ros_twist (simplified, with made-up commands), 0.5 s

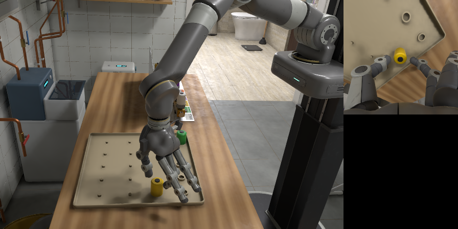R 684 227 66, -2 3 -100, -53 85 3, 50, tips 0 -38 176, 30 122 159, 0 35 178, -30 124 157. Base. Camera 891 944 677, -28 -84 -47, -96 28 6

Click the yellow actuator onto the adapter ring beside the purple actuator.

twist: {linear: {x: -0.001, y: 0.002, z: -0.038}, angular: {x: 0.00, y: 0.00, z: 0.00}}
gripper: {position: 0.032}
thumb: {thumb_x: 0.000, thumb_y: 0.016, thumb_z: 0.000}
index: {index_x: 0.000, index_y: 0.000, index_z: 0.000}
middle: {middle_x: 0.000, middle_y: -0.018, middle_z: 0.000}
ring: {ring_x: 0.000, ring_y: 0.000, ring_z: 0.000}
cmd_vel: {linear: {x: 0.000, y: 0.000}, angular: {z: 0.000}}
